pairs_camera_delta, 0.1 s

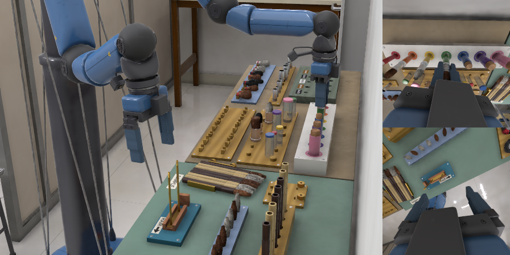R -81 41 1198, 12 94 33, -56 34 -76, 94. L 377 -76 1650, 3 92 38, -44 36 -82, 17. Base. Camera 704, -2 -92 -39

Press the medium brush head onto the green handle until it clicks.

R: position x=+0 y=+0 z=+0 | L: position x=+0 y=+4 z=+2 rotation rx=+0.3 ry=-0.1 rz=+0.3 grip=-17 | base forward=+0 left=+0 turn_left=+0.0
